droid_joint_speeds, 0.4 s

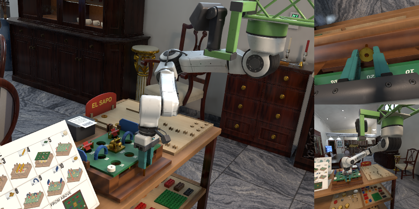R joints 4 81 -113 125 68 -77 126, 594 325 76, 1 0 -100, 0 100 0, 29. Torso joints 479. Base. Camera -2 1268 720, 48 -80 -35, -84 -54 8

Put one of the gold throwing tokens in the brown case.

[-0.01, -0.04, -0.04, -0.04, -0.05, 0.02, -0.01, 0.83, 0.000, 0.000, 0.000, 0.000]
